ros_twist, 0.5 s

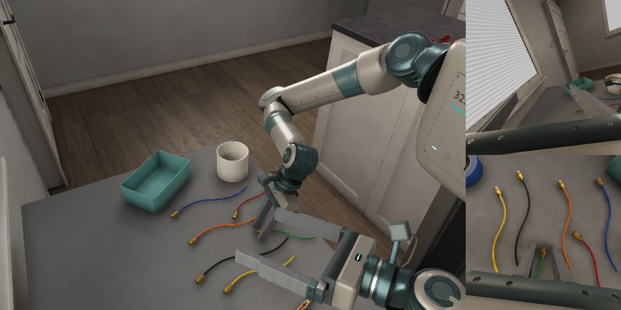R 465 -231 18, 37 -4 -93, -10 -100 0, 34. L 590 2 335, 57 -81 -11, -81 -54 -24, 128. Camera 786 324 810, -30 -71 -63, -92 39 0

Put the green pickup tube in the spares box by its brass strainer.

right_twist: {linear: {x: 0.000, y: 0.001, z: 0.000}, angular: {x: 0.00, y: 0.00, z: 0.00}}
right_gripper: {position: 0.000}
left_twist: {linear: {x: 0.000, y: 0.000, z: 0.000}, angular: {x: 0.00, y: 0.00, z: 0.00}}
left_gripper: {position: 0.128}
